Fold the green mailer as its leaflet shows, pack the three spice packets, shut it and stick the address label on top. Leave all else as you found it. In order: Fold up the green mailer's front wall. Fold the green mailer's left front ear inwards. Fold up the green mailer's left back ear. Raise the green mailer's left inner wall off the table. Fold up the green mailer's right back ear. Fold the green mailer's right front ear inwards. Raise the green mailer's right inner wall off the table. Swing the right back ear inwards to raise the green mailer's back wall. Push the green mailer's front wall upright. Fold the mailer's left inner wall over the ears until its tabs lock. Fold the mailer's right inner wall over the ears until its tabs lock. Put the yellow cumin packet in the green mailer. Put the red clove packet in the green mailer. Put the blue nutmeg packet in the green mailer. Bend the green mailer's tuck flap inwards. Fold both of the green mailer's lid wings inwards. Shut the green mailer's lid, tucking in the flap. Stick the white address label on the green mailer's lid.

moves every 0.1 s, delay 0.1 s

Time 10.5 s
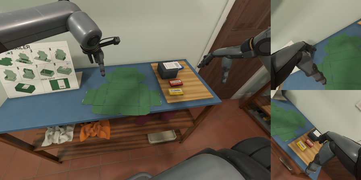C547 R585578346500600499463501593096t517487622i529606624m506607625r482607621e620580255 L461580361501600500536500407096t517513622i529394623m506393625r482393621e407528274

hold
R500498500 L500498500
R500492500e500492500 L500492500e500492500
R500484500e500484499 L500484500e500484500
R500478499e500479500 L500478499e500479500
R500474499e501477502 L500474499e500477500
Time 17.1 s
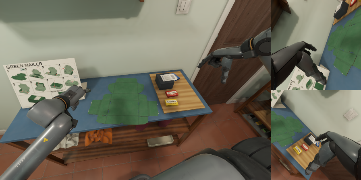C547 R585578346500600499463501593071t517487622i529605624m506543575r487540567e621579255 L432619334480591535466527410071t517513622i529395624m506456575r487460567e398606217

L501532459478485480500e505505479
L503523467483488485500
L503515476488492490500
L502508486492496495500
L500503494
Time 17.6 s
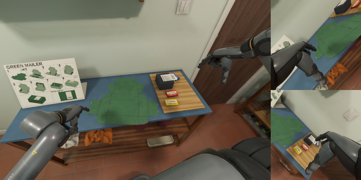C547 R585578346500600499463501593071t517487622i529605624m506543575r487540567e621580255 L434631317500600505488505401071t517513622i529395624m506456575r487460567e400608209

hold
L500500500500500500500
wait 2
R499501500
R497505502
R494510505499499501500e498505504
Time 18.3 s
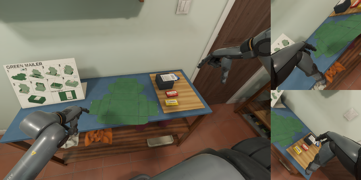C547 R584579346500600499463501593071t517487622i529605624m506543575r487540567e620580255 L433631317500600505488505401071t517513622i529395624m506456575r487460567e400608209

R490515508499498502500e496509507
R485521511499497502500e494512509
R479525513499497502500e493514511
R473529514499496502500e491516513
R468532514499495502500e490517515
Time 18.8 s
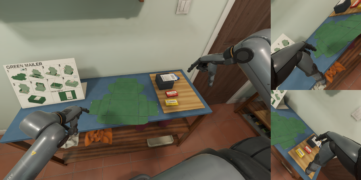C547 R575590352496600497458501591071t517487622i529605624m506543575r487540567e617586260 L433631317500600505488505401071t517513622i529395624m506456575r487460567e400608209

R462535513499493502500e488518516
R455536511499492502500e486519517
R449535509500491502500e484518518
R443535506500490501500e483518519
R438534502501488501500e481517520
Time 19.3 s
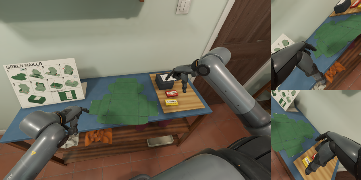C547 R549609358494600494444502583071t517487622i529605624m506543575r487540567e610595270 L433631317500600505488505401071t517513622i529395624m506456575r487460567e400608209

R436531498502487501500e481516519
R436527493503487501500e481514519
R438524489503487500500e481513518
R440521486503487500500e480512517
R443518483504487501500e482509516
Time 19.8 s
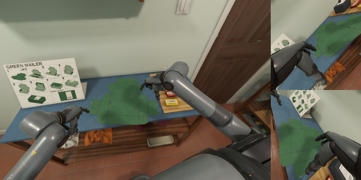C547 R513625353496600497424499565071t517487622i529605624m506543575r487540567e599602281 L434631317500600505488505401071t517513622i529395624m506456575r487460567e400608209

R450515482504488501500e484507513
R457512481503489500500e485505512
R465509483503490500500e488503510
R472507485503492500500e491503508
R480505489502494501500e493503505
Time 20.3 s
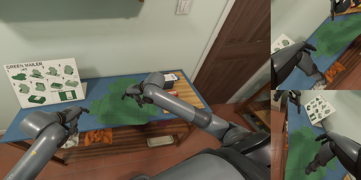C547 R494630344496600502414496551071t517487622i529605624m506543575r487540567e592605288 L434631317500600505488505401071t517513622i529395624m506456575r487460567e400608209

R488503493e496501503
R495501497500499500500e499500501
R499500499
hold
hold
B500500497
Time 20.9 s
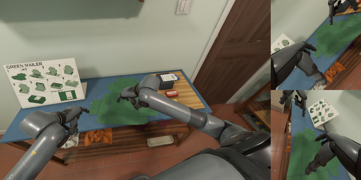C547 R491631342496600502412495548071t517487622i529605624m506543575r487540567e590605289 L433631317500600505488505401071t517513622i529395624m506456575r487460567e400608209

B500500486
B500500468
R502500500 L501500501 B500500453
B500500451
B500500463
